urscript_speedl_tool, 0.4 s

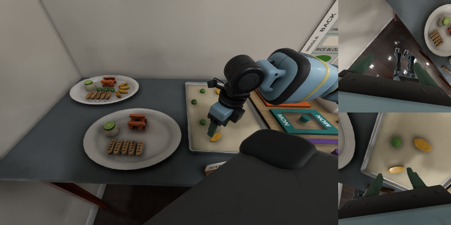R 172 362 281, -1 100 0, 79 1 62, 66. L -353 115 2, 1 100 0, 85 0 53, 110. Base. Head -32 45. Camera 425, 0 71 70, 100 0 0

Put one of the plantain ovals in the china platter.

speedl(in_tool([-0.004, 0.008, 0.002, -0.01, -0.01, 0.02]), a=5) # right
rq_move(102) # right
speedl(in_tool([0.000, 0.000, 0.000, 0.00, 0.00, 0.00]), a=5) # left
rq_move(0) # left
set_base([0.000, 0.000, 0.000])
set_head([0.00, 0.00])
